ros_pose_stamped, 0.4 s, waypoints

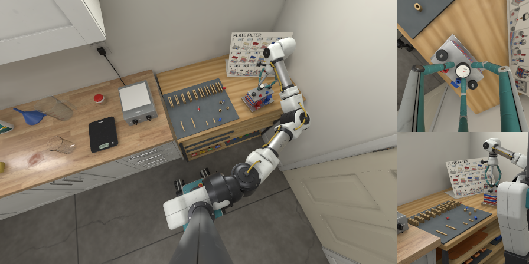R 526 -664 140, -1 1 -100, 40 -92 -1, 48, tips 0 -31 199, 25 16 199, -25 17 199. Base. Camera 71 -33 973, 34 -13 -93, -36 -93 -1
pose: {position: {x: 0.5259, y: -0.6638, z: 0.1398}, orientation: {x: -0.979, y: -0.204, z: 0.003, w: 0.003}}
gripper: {position: 0.0478}
thumb: {thumb_x: 0.0000, thumb_y: -0.0309, thumb_z: 0.1987}
index: {index_x: 0.0246, index_y: 0.0163, index_z: 0.1988}
middle: {middle_x: -0.0253, middle_y: 0.0171, middle_z: 0.1994}
base: {forward: 0.0000, left: 0.0000, turn_left: 0.000}

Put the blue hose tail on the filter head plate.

pose: {position: {x: 0.5258, y: -0.6638, z: 0.1450}, orientation: {x: -0.979, y: -0.204, z: 0.003, w: 0.003}}
gripper: {position: 0.0568}
thumb: {thumb_x: 0.0000, thumb_y: -0.0348, thumb_z: 0.1992}
index: {index_x: 0.0305, index_y: 0.0181, index_z: 0.1998}
middle: {middle_x: -0.0299, middle_y: 0.0178, middle_z: 0.1994}
